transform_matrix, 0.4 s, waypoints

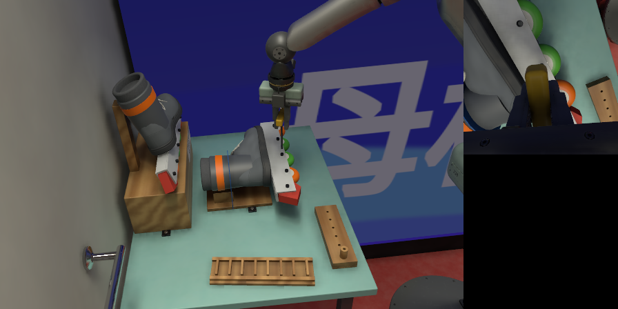R 578 -183 215, 0 0 -100, -93 37 0, 17. Base. Camera 750 792 833, -2 -81 -58, -99 8 -7
matrix: -0.368 -0.930 -0.003 0.578 -0.930 0.368 -0.004 -0.183 0.005 0.001 -1.000 0.215; gripper: 0.017
base: 0.000 0.000 0.000

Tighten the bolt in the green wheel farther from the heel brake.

matrix: -0.088 -0.996 -0.006 0.577 -0.996 0.088 0.002 -0.231 -0.001 0.006 -1.000 0.213; gripper: 0.000
